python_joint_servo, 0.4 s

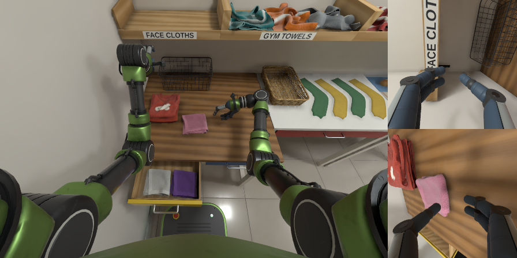R joints 12 30 69 77 -103 90, 641 -150 851, 5 58 -81, 6 -82 -57, 44, tips 0 -31 146, 12 30 146, -12 30 147. L joints -2 36 106 0 -105 1, 776 200 1138, 98 -2 -22, -22 0 -98, 26, tips 0 22 146, 12 -21 147, -12 -21 146. Torso joints 547. Base. Head 0 57. Camera 105 0 1540, 54 0 -84, 0 -100 0
right.servo_j([0.207, 0.517, 1.199, 1.339, -1.803, 1.576])
right.gripper.move(0.044)
right.move_thumb(0.000, -0.031, 0.146)
right.move_index(0.012, 0.030, 0.146)
right.move_middle(-0.012, 0.030, 0.147)
left.servo_j([-0.033, 0.632, 1.857, -0.004, -1.836, 0.013])
left.gripper.move(0.026)
left.move_thumb(0.000, 0.022, 0.146)
left.move_index(0.012, -0.021, 0.147)
left.move_middle(-0.012, -0.021, 0.146)
torso.move(0.547)
base.move(0.000, 0.000, 0.000)
head.move(0.000, 0.999)

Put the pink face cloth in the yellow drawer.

right.servo_j([0.188, 0.506, 1.211, 1.347, -1.793, 1.582])
right.gripper.move(0.043)
left.servo_j([-0.033, 0.632, 1.857, -0.005, -1.835, 0.014])
left.move_middle(-0.012, -0.021, 0.147)
head.move(0.000, 0.998)
